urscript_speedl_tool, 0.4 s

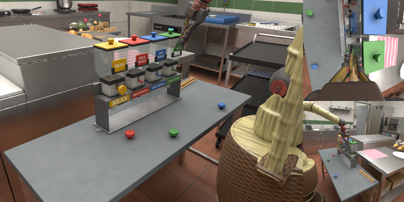R 155 229 1165, -35 92 17, -69 -38 62, 3. Base. Camera 566, 1 43 90, 100 -3 0

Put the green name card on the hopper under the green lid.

speedl(in_tool([0.007, -0.001, 0.008, 0.00, -0.16, 0.01]), a=5)
rq_move(255)
set_base([0.000, 0.000, 0.000])
